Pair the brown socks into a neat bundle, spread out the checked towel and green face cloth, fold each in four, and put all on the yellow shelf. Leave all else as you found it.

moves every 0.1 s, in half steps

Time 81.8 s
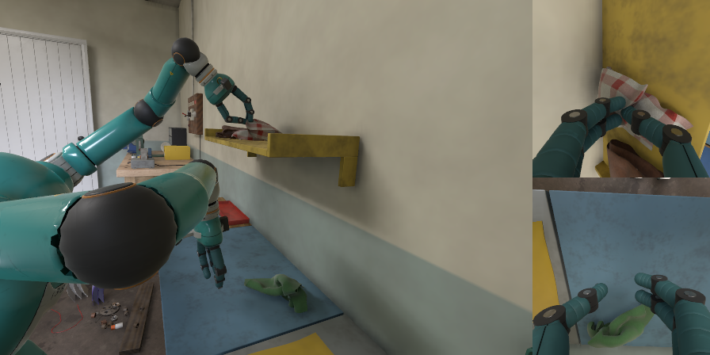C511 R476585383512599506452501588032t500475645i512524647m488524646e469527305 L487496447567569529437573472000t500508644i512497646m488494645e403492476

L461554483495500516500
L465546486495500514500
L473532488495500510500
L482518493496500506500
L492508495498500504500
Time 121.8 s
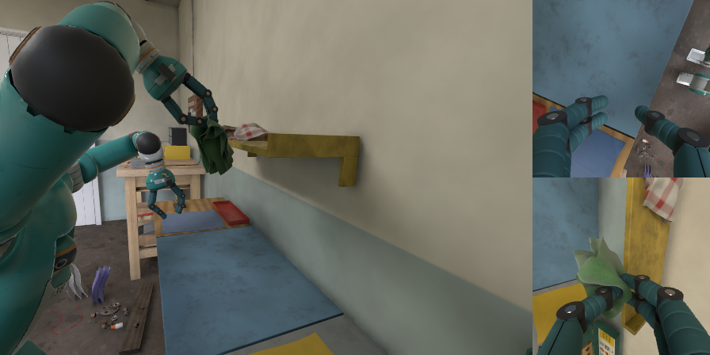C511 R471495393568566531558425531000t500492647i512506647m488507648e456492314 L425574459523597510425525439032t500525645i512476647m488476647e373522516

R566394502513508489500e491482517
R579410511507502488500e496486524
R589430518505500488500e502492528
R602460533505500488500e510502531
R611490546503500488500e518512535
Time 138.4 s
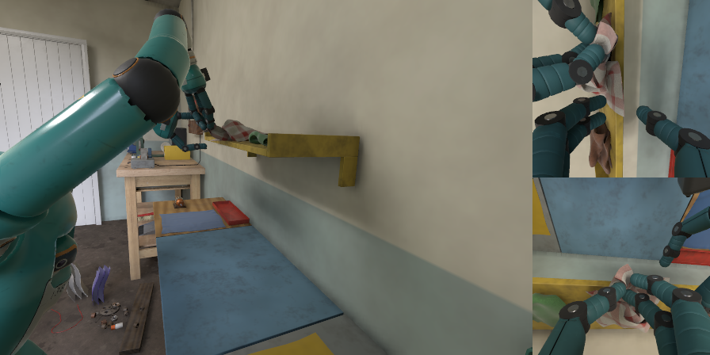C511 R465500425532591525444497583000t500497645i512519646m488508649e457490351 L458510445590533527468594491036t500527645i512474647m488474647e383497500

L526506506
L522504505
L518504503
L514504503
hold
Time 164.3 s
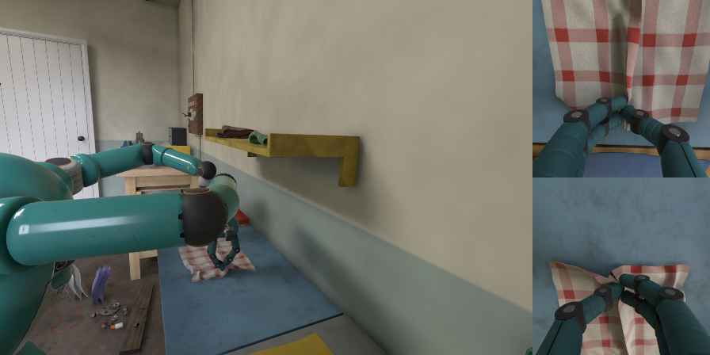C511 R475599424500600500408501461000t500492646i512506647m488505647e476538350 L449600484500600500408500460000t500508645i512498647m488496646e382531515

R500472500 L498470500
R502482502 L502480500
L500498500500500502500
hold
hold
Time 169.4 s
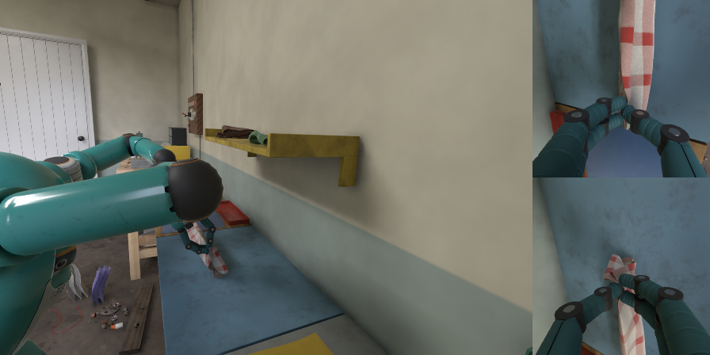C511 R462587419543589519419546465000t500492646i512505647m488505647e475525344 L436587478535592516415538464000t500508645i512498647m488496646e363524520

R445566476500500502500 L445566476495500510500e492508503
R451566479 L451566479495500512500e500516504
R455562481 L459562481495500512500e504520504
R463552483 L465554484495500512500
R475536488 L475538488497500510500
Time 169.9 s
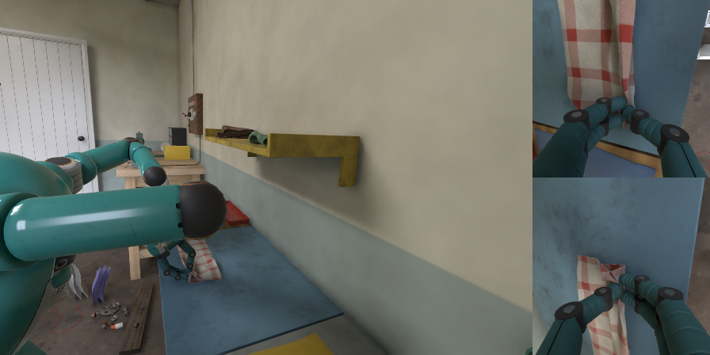C511 R450602414542589519418546465000t500492646i512505647m488505647e476535350 L424602473525596512412528462000t500508645i512498647m488496646e363528521

R484518493 L484522493498500506500
R492508495 L492510497498500504500
hold
hold
hold
R500498502t500511494i500493496m500493496 L500502502t500490495i500507496m500506497
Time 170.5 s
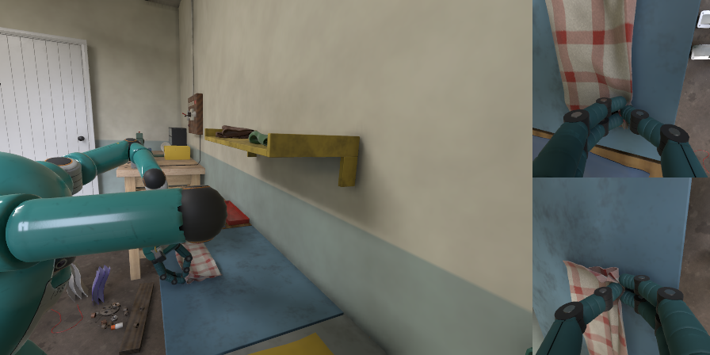C511 R448604413542589519418546465000t500492646i512505647m488505647e476537351 L423604472524597511411526462000t500508645i512498647m488496646e363529521

R500496502t500498498i500505499m500505499 Lt500505499i500492499m500492500
R502494500t500484500i500518500m500518500 L500498500t500521500i500475500m500476500
R502492500t500479500i500522500m500522500 L500494500t500527501i500470500m500476501
R500484500t500480501i500519501m500520501 L502484500t500528501i500474501m500476501
R500476498500502502500t500490500m500511500 L502476498500498502500t500523500i500486500
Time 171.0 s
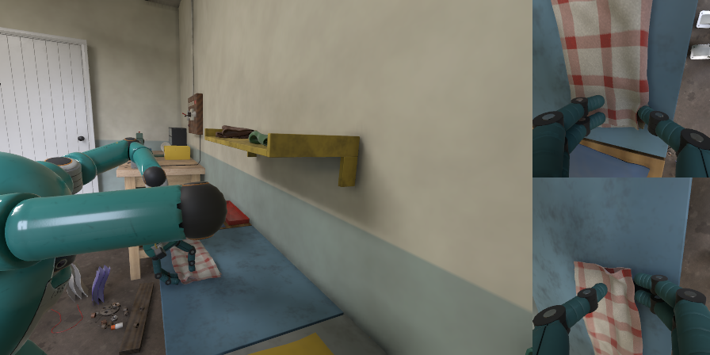C511 R448601413542589519418546465036t500473646i512526647m488526647e476535350 L423602472523597511411526462046t500533645i512469647m488471647e362528521

R509468491499512508500 L509470491496486502500m500493500
R519464481499524516500m500501500 L517468481494474500500t500501500
R530468470498536526500 L528476472490460499500t500495501
R537478462498546534500 L536486466486448501500t500493501
R541482457498550536500 L539492461484442501500e564496478
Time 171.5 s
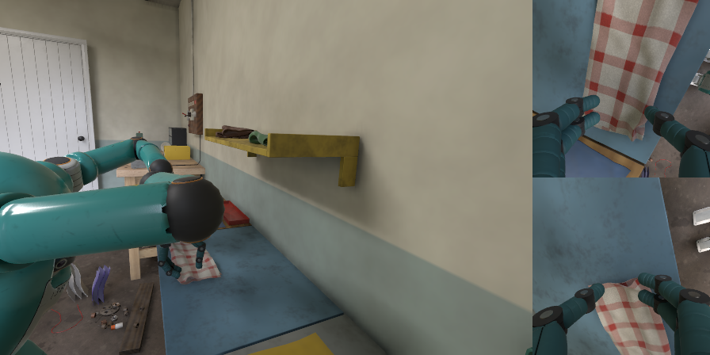C511 R455593405525596507404526492040t500471646i512528647m488528647e476531339 L429595465519598510430520432053t500536646i512466647m488466647e371527518

R539484457498550536500 L539494461486442501500t500498500
R537484458498552534500 L537494462486442499500
R537484458498552528500 L534494464486440501500
R535486462503552516500e490490447 L534498466488440503500
R530488466506554504500 L532502470489440507500
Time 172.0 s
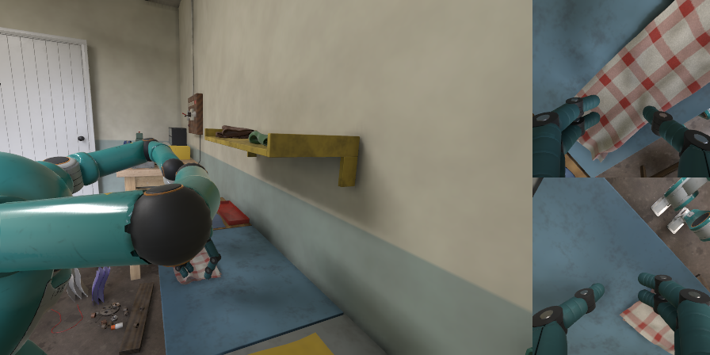C511 R464589394503600502408503539040t500471646i512528647m488528647e475530321 L439595456512599507476510403052t500535646i512466647m488466647e387527512

R524490468508554497500 L528504472489440507500
R524490470509554493500 L528504474489438507500e538502476
R522490469507554492500 L526506474489438509500e536498474
R522490471507550492500 L526504476489442509500e532506478
R518494477506540494500 L519506481491454507500e523508484
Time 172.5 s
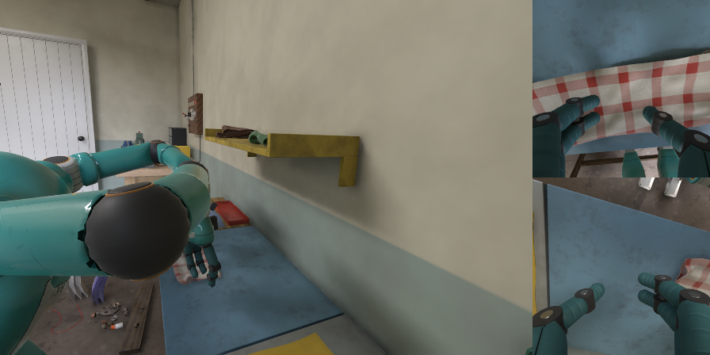C511 R470587386511599505437503578040t500471646i512528647m488528647e471528310 L446596449502600501530501405052t500535646i512466647m488466647e397528505

R513494487504528496500 L513504487496470504500
R507498492502514498500 L507500492498484502500
L502500498
hold
hold
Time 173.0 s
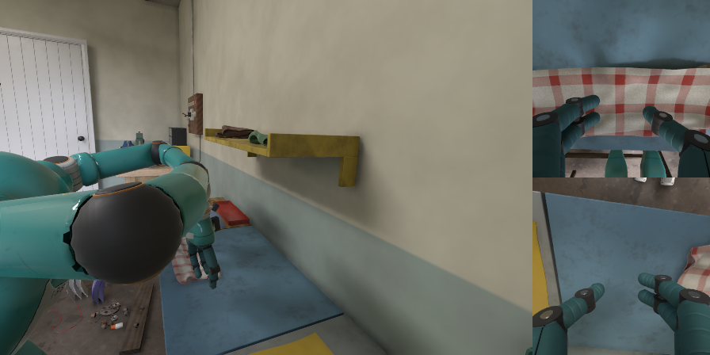C511 R472586385513599506445502583040t500471646i512528647m488528647e470527308 L447596447500600500540500408052t500535646i512466647m488466647e399529504

L494510506500498500500
L487524509500496500500
L483534511500494500500
L485538511500494500500
L489530507
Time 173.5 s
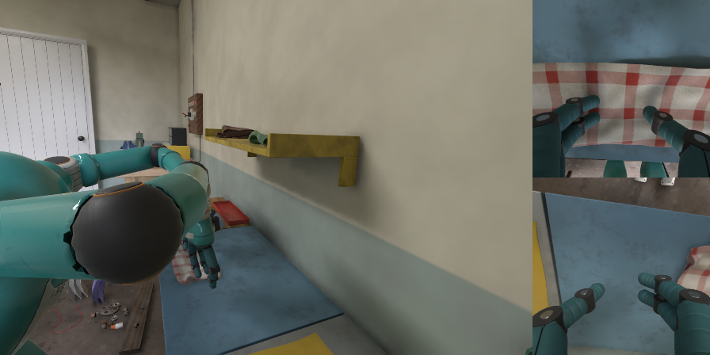C511 R471586385513599506445502583040t500471646i512528647m488528647e470527308 L444603450500600500544500410052t500535646i512466647m488466647e397532506

L496518504
L500508502
L500506500m500499500
hold
Li500499500
Lt500496500i500504500m500504500
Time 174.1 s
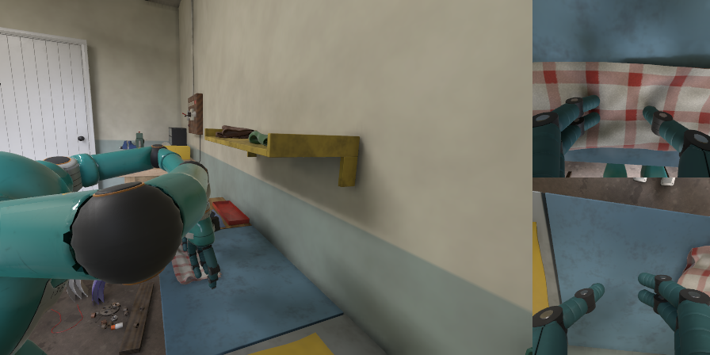C511 R471586385513599506445502583040t500471646i512528647m488528647e470527308 L443604450500600500544500410051t500535646i512466646m488467646e397533506

Lt500495500i500505500m500505500
Lt500495500
L500506500t500495500i500505500m500505500
Lt500494500i500505500m500505500
hold
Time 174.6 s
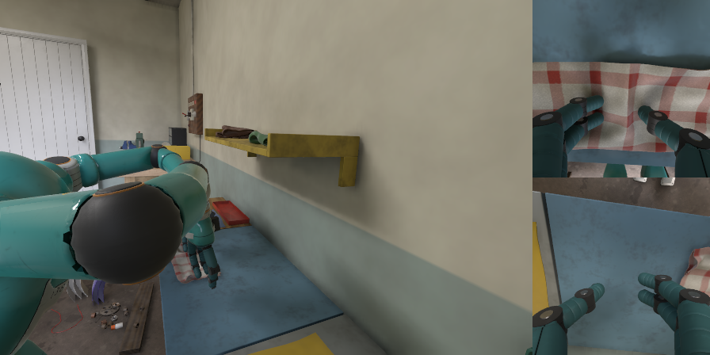C511 R471586385513599506445502583040t500471646i512528647m488528647e470527308 L443604450500600500544500410039t500528646i512472646m488472646e397533506

Lt500494500i500505500m500505500
Lt500494500i500505500
Lm500504500
Lt500494499i500504500m500504500
Lt500494499i500504500m500504500
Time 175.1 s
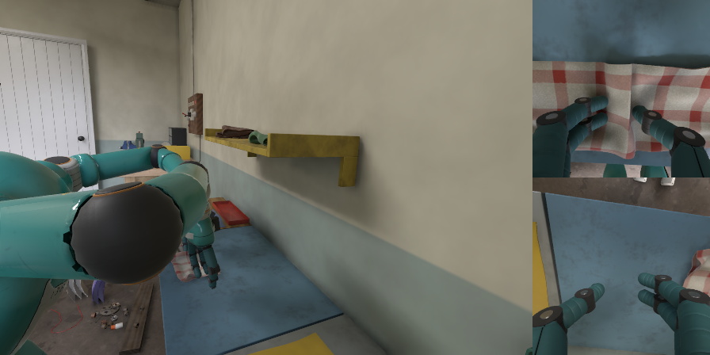C511 R471586385513599506445502583040t500471646i512528647m488528647e470527308 L443604450500600500544500410027t500521645i512477646m488477646e397533506

Lt500495500i500504501m500504501
Lt500496500i500504500m500504500
Lt500496500i500504500m500504500
Lt500495500i500505500m500505500
hold
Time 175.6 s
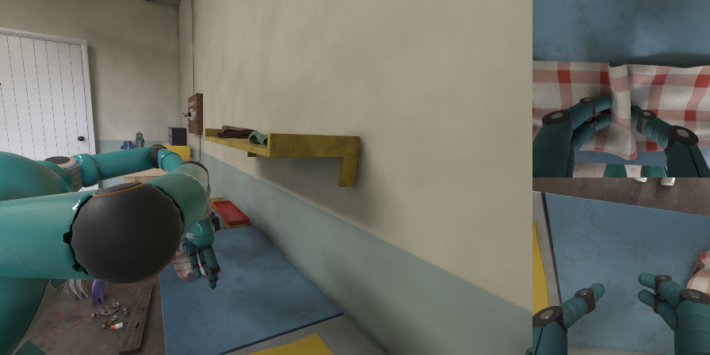C511 R471586385513599506445502583040t500471646i512528647m488528647e470527308 L443604450500600500544500410015t500515645i512482646m488482646e397533506

Lt500496500i500504500m500504500
Lt500495500i500504500m500504500
Li500504500m500504500
Lt500496500i500504500m500504500
Lt500496500i500504500m500504500
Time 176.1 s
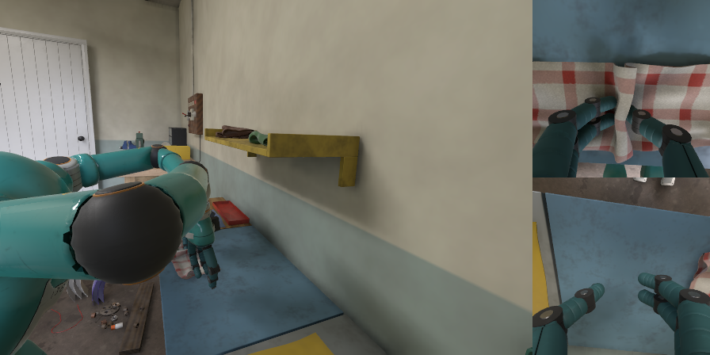C511 R471586385513599506445502583040t500471646i512528647m488528647e470527308 L443604450500600500544500410005t500509645i512487646m488487646e397533506

Lt500495500i500504500m500504500
Li500504500m500504500
Lt500500499i500505500m500504500
Lm500505500
Li500506500m500506500
Lt500499500i500506500
Lt500499500i500506500m500506500
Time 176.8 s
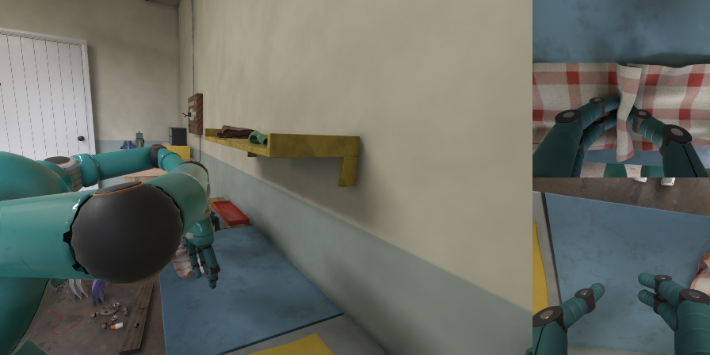C511 R471586385513599506445502583040t500471646i512528647m488528647e470527308 L443604450500600500544500410002t500511646i512492647m488491647e397533506

Lt500495498i500503498m500503498
Lt500489496i500507497m500507497
Lt500484493i500511495m500511495
hold
Lt500485493
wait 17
L500504500
L500496500
L500484500
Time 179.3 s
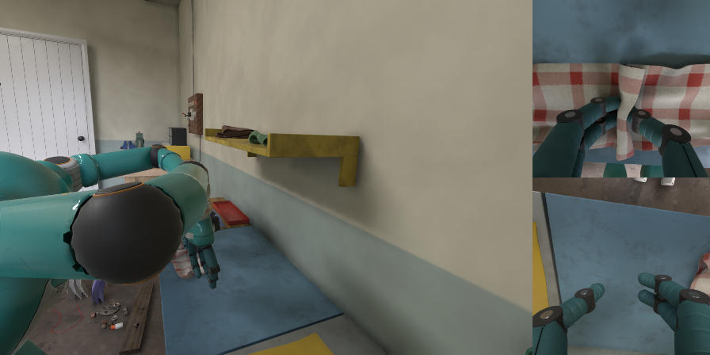C511 R471586385513599506445502583040t500471646i512528647m488528647e470527308 L443604450500600500544500410001t500510646i512492647m488492647e397533506

L500466500
L500454500
L500458500
L500470500
hold
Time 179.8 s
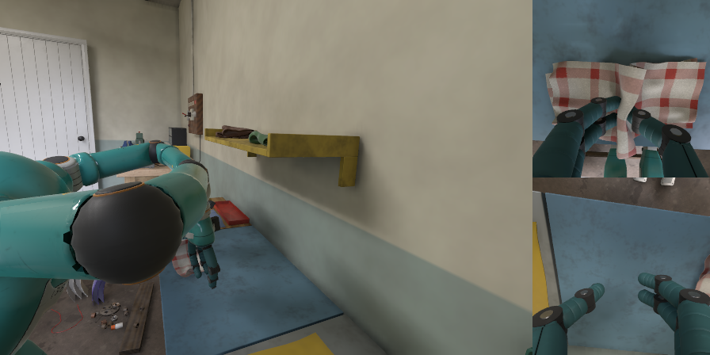C511 R471586385513599506445502583040t500471646i512528647m488528647e470527308 L443595450500600500544500410001t500510646i512493647m488492647e395528506

L500496500
hold
hold
L500480498502504494500
L500458496507510486500
L500430496514518477500e486452495
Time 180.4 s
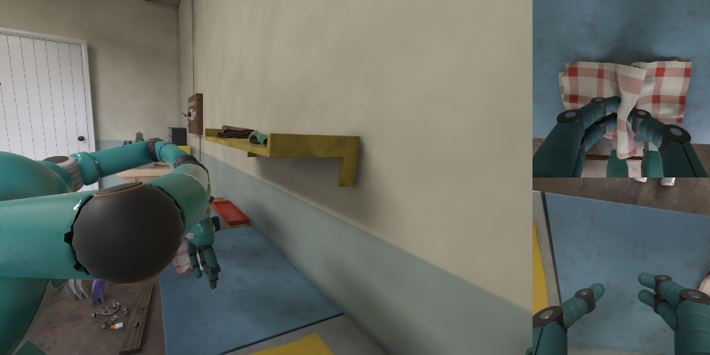C511 R472586385513599506445502583040t500471646i512528647m488528647e470527308 L443590450505600502541500409001t500510646i512493647m488492647e394526506

L498412496518526473500
L498408494520536475500
L500414494522542477500
L500422496523544482500
L500428496523542486500
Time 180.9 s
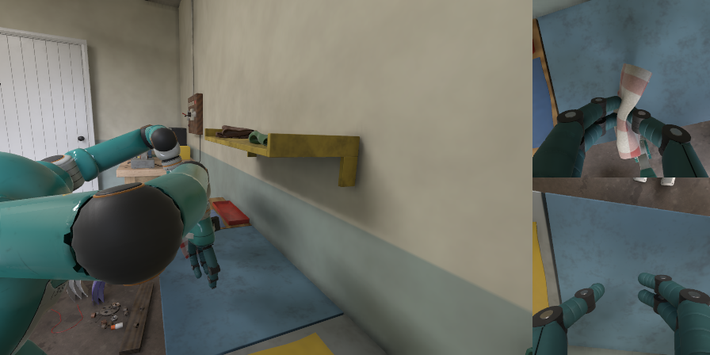C511 R472586385513599506445502583040t500471646i512528647m488528647e470527308 L444567449530594514510512401001t500510646i512493647m488492647e390513505

L500442496519534489500e488470493
L500460498513522491500e486476497
L500482500506512496500
L502494500
L502500500500500500500
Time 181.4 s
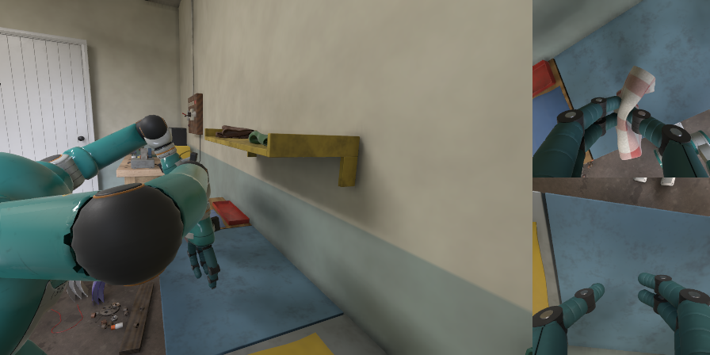C511 R471586385513599506445502583040t500471646i512528647m488528647e470528308 L444557448538591517492522403000t500510646i512493647m488492647e388508504

hold
hold
hold
hold
hold
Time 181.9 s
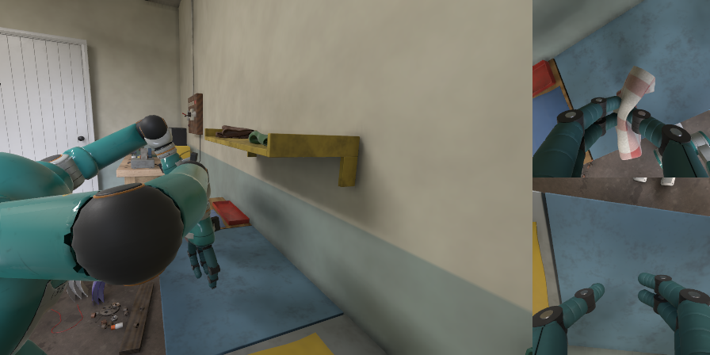C511 R472586385513599506445502583040t500471646i512528647m488528647e470528308 L444557448538591517492522403000t500510646i512493647m488492647e388508504

hold
L500478496506510498500
L499454490514520495500
L499424484527532492500
L499400480535542490500
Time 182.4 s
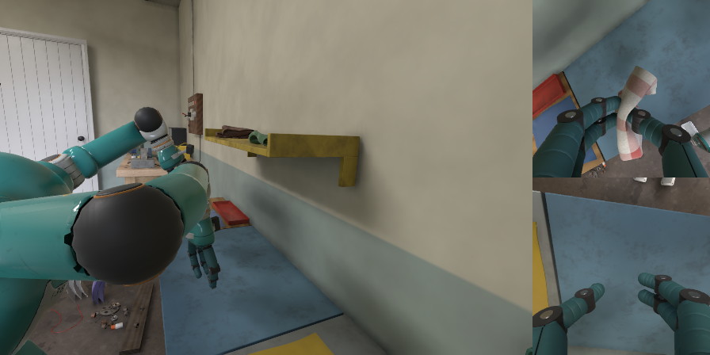C511 R472586385513599506445502583040t500471646i512528647m488528647e470528308 L445548447544587521480532407000t500510646i512493647m488492647e388504502

L499386478539548491500e492444467
L499384478539550491500e488448469
L505382478539544493500e490450465
L509378479536538494500e495452460
L513376479536534496500e497452456
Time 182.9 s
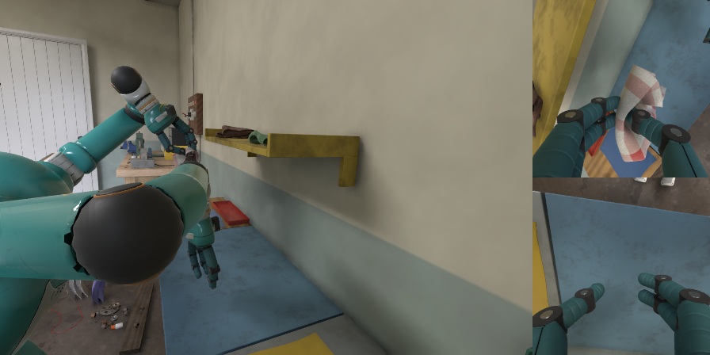C511 R471586385513599505445502583040t500471646i512528647m488528647e470527308 L446516441560575528451562439000t500510646i512493647m488492647e386490492

L515376479534532496500e497456454
L521376479532528494500e497458450
L527376484530524494500e500460448
L543384491523518492500e504466448
L560394498515510491500
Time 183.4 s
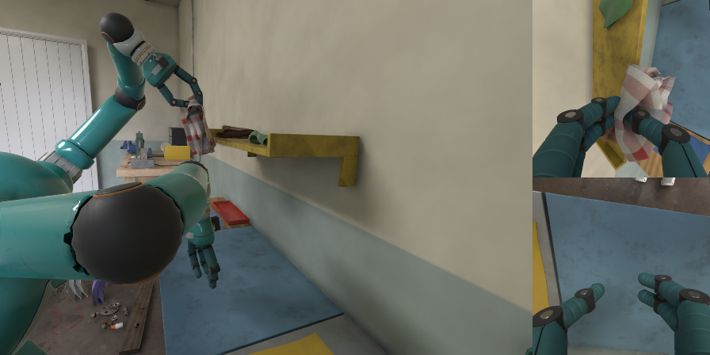C511 R471586385513599506445502583040t500471646i512528647m488528647e470527308 L453482436570564531443577472000t500509646i512493647m488492647e386479479

L576404505511504489500
L585414512507502486500
L597448525505500488500
L608478539505500488500
L617502550505500488500
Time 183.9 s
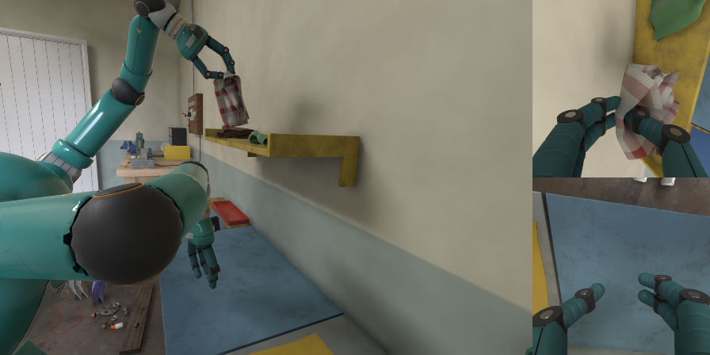C511 R471586385513599506445503583040t500471646i512528647m488528647e470527308 L477464441576556534449583477000t500509646i512493647m488492647e393477465

L621512552505500488500e555538482
L619520552503500490500e558542476
R500500500 L609526547503500492500
L582536536
L551546521
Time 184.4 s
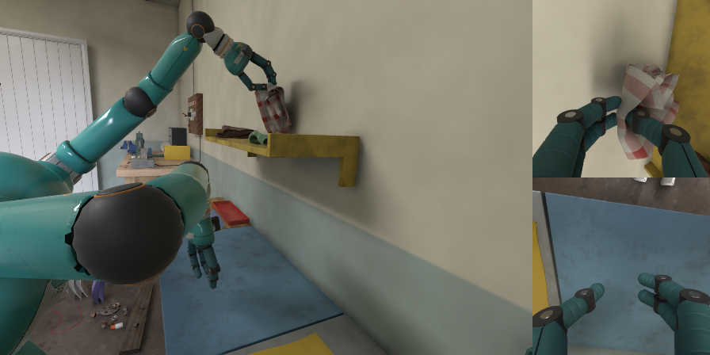C511 R472586385513599506445502583040t500471646i512528647m488528647e470527308 L505469454579550535454586480000t500509645i512493647m488492647e405486457

L510550505498500502500
L475554490495500508500
L451558479493500514500
L442560474493500520500
L442560474491500521500
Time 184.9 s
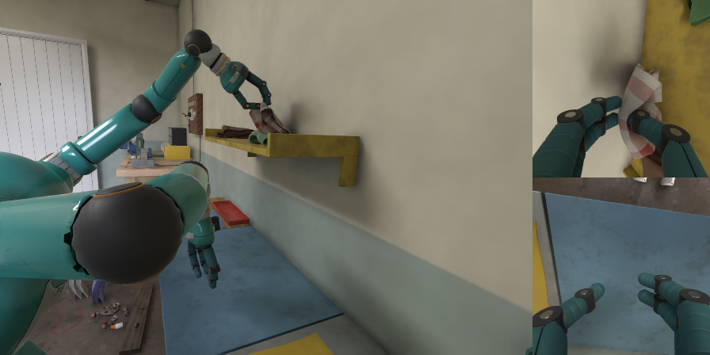C511 R471586385513599506445502583040t500471646i512528647m488528647e470527308 L498484451574558533447581476000t500509646i512493647m488492647e404490469

L444562474491500521500
L449564479491500519500
L457562481493500518500
L461554483493500516500e493508522
L467546484495500514500e493504516
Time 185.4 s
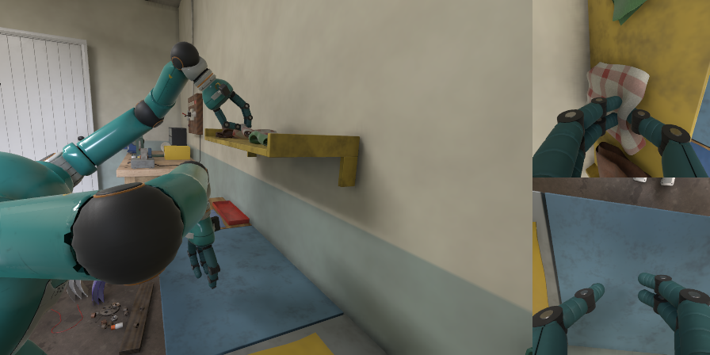C511 R471586385513599506445502583040t500471646i512528647m488528647e470527308 L485501445564572529435570471000t500509646i512493647m488492647e403493477

L473530488495500510500
L482518493495500508500
L492508497498500504500
hold
hold
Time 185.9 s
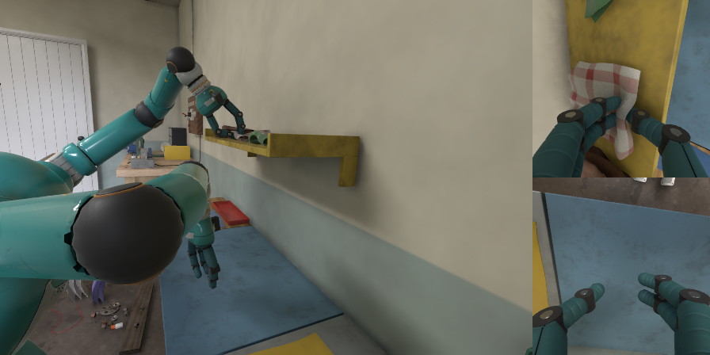C511 R471586385513599506445502583040t500471646i512528647m488528647e470527308 L481506443560575527431566469000t500509646i512493647m488492647e402494479

Lm500511495
L500498498t500493496i500504497m500505497
L500496498t500506499i500492499m500493499
L500492500t500514500i500484500m500485500
L498484500t500516500i500483500m500483500
L492476495i500488501m500488501
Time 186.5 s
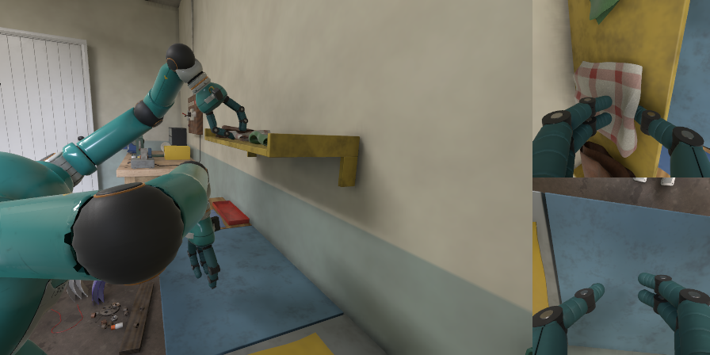C511 R471586385513599506445502583040t500471646i512528647m488528647e470527308 L480503443560575527431566469026t500522645i512479646m488479647e402493478

L477464488500500498500t500505500i500495500m500495500
L459454481500498494500
L438450474501496490500
L420456467501494488500
L411470460501494488500
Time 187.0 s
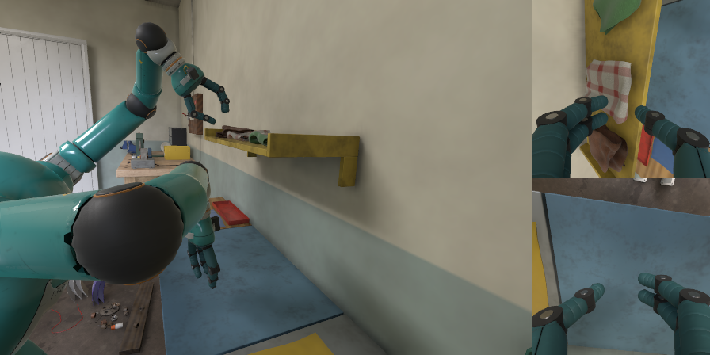C511 R471586385513599506445502583040t500471646i512528647m488528647e470527308 L465491436565570529438571468032t500525645i512476647m488476647e396486477

L409484460499494490500
L426494467499496492500
L451498479498496496500
L477500490
hold
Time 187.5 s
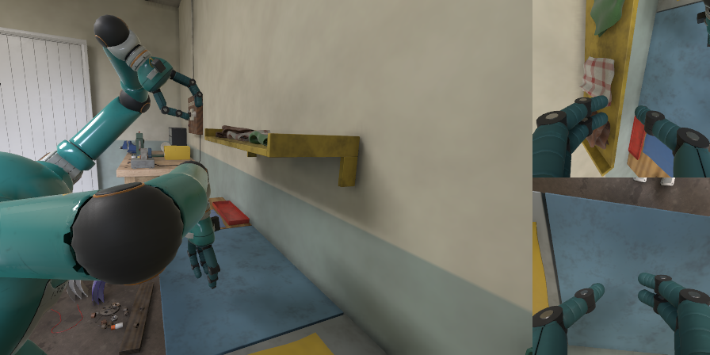C511 R471586385513599506445502583040t500471646i512528647m488528647e470527308 L451490430568567530443574465032t500525645i512476646m488476647e391482477

L500500500
hold
hold
hold
hold
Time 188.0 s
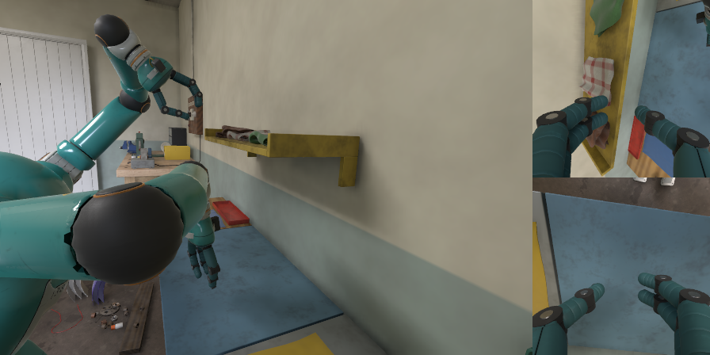C511 R471586385513599506445502583040t500471646i512528647m488528647e470527308 L451490430568567530442574465032t500525645i512476646m488476647e391482477

hold
hold
